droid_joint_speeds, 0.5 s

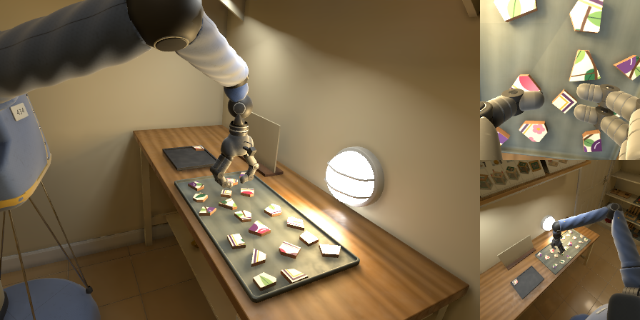R joints 116 33 -121 103 -69 17 -36, 775 -189 65, 1 0 -100, -97 -24 -1, 39, tips 0 -32 159, 15 30 160, -15 30 160. Torso joints 515. Base. Camera 472 -1061 519, 32 87 -37, 95 -31 7

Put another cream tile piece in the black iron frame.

[0.09, 0.33, -0.17, -0.09, -0.04, 0.00, -0.42, 0.74, 0.000, 0.000, 0.000, 0.000, 0.000, 0.000, 0.000, 0.000, 0.000, 0.000, 0.000, 0.000, 0.000]
